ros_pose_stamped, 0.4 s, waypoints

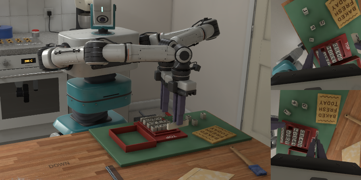R 508 57 90, 1 0 -100, 100 -7 1, 9. L 345 127 76, 0 -1 -100, 89 -45 0, 21. Base. Camera 1555 -922 677, -76 57 -31, 59 81 2
right_pose: {position: {x: 0.5078, y: 0.0573, z: 0.0901}, orientation: {x: 0.730, y: 0.683, z: 0.001, w: 0.003}}
right_gripper: {position: 0.0093}
left_pose: {position: {x: 0.3448, y: 0.1268, z: 0.0759}, orientation: {x: 0.851, y: 0.525, z: -0.002, w: 0.003}}
left_gripper: {position: 0.0205}
base: {forward: 0.0000, left: 0.0000, turn_left: 0.000}

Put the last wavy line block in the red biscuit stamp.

right_pose: {position: {x: 0.4638, y: 0.0481, z: 0.0886}, orientation: {x: 0.764, y: 0.645, z: -0.001, w: 0.000}}
right_gripper: {position: 0.0086}
left_pose: {position: {x: 0.3527, y: 0.1764, z: 0.0700}, orientation: {x: 0.909, y: 0.417, z: 0.000, w: -0.002}}
left_gripper: {position: 0.0333}
base: {forward: -0.0001, left: 0.0000, turn_left: 0.000}
